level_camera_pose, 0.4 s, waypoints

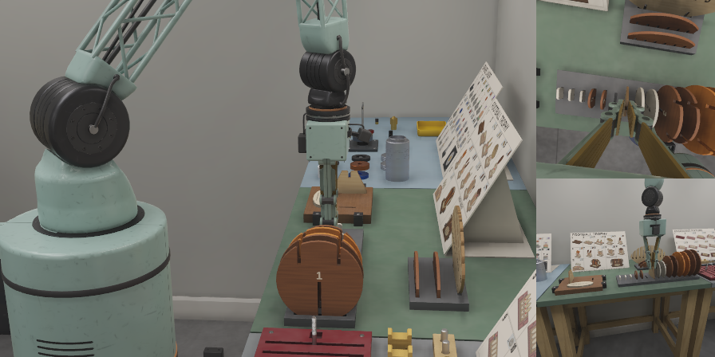R 108 626 1651, 0 100 -3, -14 -3 -99, 12. Base. Camera 700, -1 29 96, 100 3 0
R527657663500600497486497401012 B500500500

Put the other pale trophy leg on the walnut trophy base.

R527657663500600497486497401000
